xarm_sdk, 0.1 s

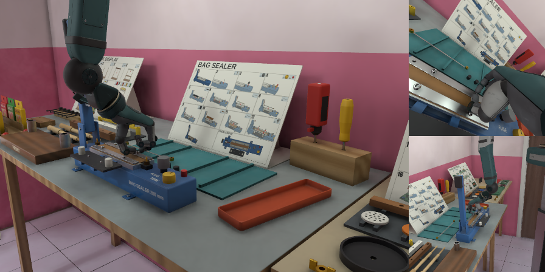R 325 -346 869, 6 -1 -100, 52 -85 4, 0, tips 20 35 105, 19 57 107, 7 44 70. Base. Camera -498 -459 1138, 96 -5 -26, -6 -100 -1
arm.set_servo_cartesian([324.7, -345.9, 868.7, 177.8, -3.0, 31.4])
arm.set_gripper_position(4)
arm.move_thumb(19.6, 35.2, 104.7)
arm.move_index(18.7, 57.3, 107.3)
arm.move_middle(6.6, 44.0, 70.1)
base.move(0.0, 0.0, 0.0)

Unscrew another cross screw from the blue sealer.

arm.set_servo_cartesian([324.8, -345.9, 868.7, 177.8, -3.0, 31.5])
arm.set_gripper_position(0)
arm.move_thumb(17.6, 43.2, 102.7)
arm.move_index(19.7, 48.3, 104.3)
arm.move_middle(6.6, 44.1, 69.6)
